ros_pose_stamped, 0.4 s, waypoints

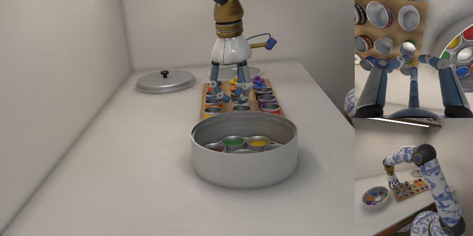R 527 158 90, -4 -8 -100, 41 91 -9, 24, tips 0 -20 147, 17 10 146, -17 10 146. Base. Camera 547 1025 388, 13 -92 -37, -99 -10 -10
pose: {position: {x: 0.5269, y: 0.1583, z: 0.0899}, orientation: {x: -0.213, y: -0.976, z: 0.042, w: 0.011}}
gripper: {position: 0.0243}
thumb: {thumb_x: 0.0000, thumb_y: -0.0202, thumb_z: 0.1466}
index: {index_x: 0.0175, index_y: 0.0098, index_z: 0.1464}
middle: {middle_x: -0.0173, middle_y: 0.0104, middle_z: 0.1462}
base: {forward: 0.0000, left: 0.0000, turn_left: 0.000}

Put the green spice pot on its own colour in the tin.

pose: {position: {x: 0.5219, y: 0.1578, z: 0.0699}, orientation: {x: -0.216, y: -0.975, z: 0.039, w: 0.010}}
gripper: {position: 0.0133}
thumb: {thumb_x: 0.0000, thumb_y: -0.0129, thumb_z: 0.1467}
index: {index_x: 0.0121, index_y: 0.0070, index_z: 0.1465}
middle: {middle_x: -0.0127, middle_y: 0.0077, middle_z: 0.1463}
base: {forward: 0.0000, left: 0.0005, turn_left: 0.000}
